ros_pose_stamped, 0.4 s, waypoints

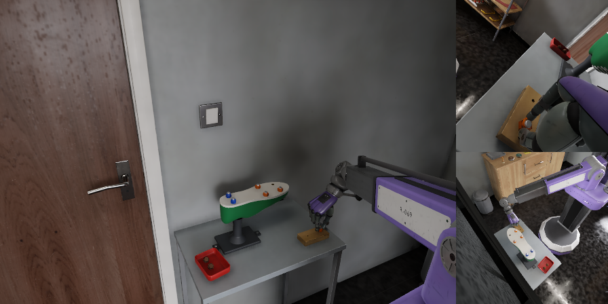R 610 -198 42, 0 0 -100, 3 100 0, 0, tips 16 33 122, 16 61 122, 7 33 70, -8 28 65, -17 31 57. Base. Camera -52 488 755, 83 -39 -41, -43 -90 -2
pose: {position: {x: 0.6102, y: -0.1976, z: 0.0416}, orientation: {x: -0.013, y: -1.000, z: 0.002, w: 0.000}}
gripper: {position: 0.0000}
thumb: {thumb_x: 0.0159, thumb_y: 0.0329, thumb_z: 0.1218}
index: {index_x: 0.0159, index_y: 0.0612, index_z: 0.1220}
middle: {middle_x: 0.0069, middle_y: 0.0326, middle_z: 0.0704}
ring: {ring_x: -0.0079, ring_y: 0.0281, ring_z: 0.0649}
little: {little_x: -0.0167, little_y: 0.0308, little_z: 0.0567}
base: {forward: 0.0000, left: 0.0000, turn_left: 0.000}

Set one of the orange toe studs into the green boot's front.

pose: {position: {x: 0.6154, y: -0.1703, z: 0.1956}, orientation: {x: 0.023, y: -1.000, z: 0.012, w: 0.000}}
thumb: {thumb_x: 0.0170, thumb_y: 0.0441, thumb_z: 0.1183}
index: {index_x: 0.0172, index_y: 0.0500, index_z: 0.1191}
middle: {middle_x: 0.0069, middle_y: 0.0322, middle_z: 0.0708}
ring: {ring_x: -0.0081, ring_y: 0.0281, ring_z: 0.0630}
little: {little_x: -0.0161, little_y: 0.0309, little_z: 0.0577}
base: {forward: 0.0001, left: -0.0001, turn_left: 0.000}
